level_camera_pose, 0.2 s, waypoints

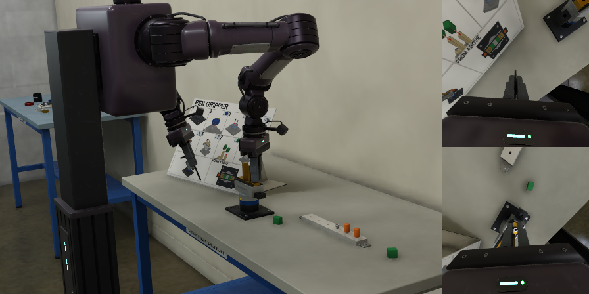R 78 505 1825, 0 100 0, -42 0 -91, 9. L -116 511 2061, 33 94 -8, -22 -1 -98, 5. Base. Camera 621, -1 22 98, 100 5 0
R519626706500600500458500409009 L471628765533594492478499402005 B500500500

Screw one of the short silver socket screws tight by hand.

R519626706500600500447500415000 L471628765533594492478499402000
